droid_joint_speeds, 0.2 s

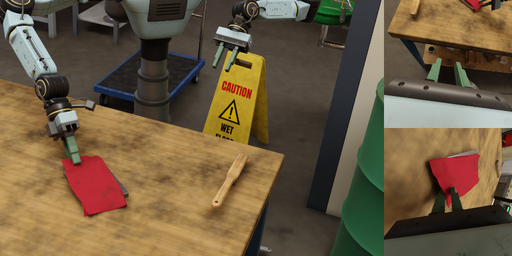R joints 93 64 -120 81 82 -19 -72, 595 -454 27, 69 11 -71, 71 11 70, 15. L joints 74 54 -79 138 55 -56 40, 390 74 149, 46 -58 -67, -77 -64 2, 33. Torso joints 296. Camera 1809 -737 885, -76 39 -51, 41 91 8

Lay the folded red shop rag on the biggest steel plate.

[0.02, 0.06, 0.00, 0.08, -0.09, -0.02, 0.07, 0.87, 0.00, 0.00, 0.00, 0.00, 0.00, 0.00, 0.00, 0.70, 0.000]
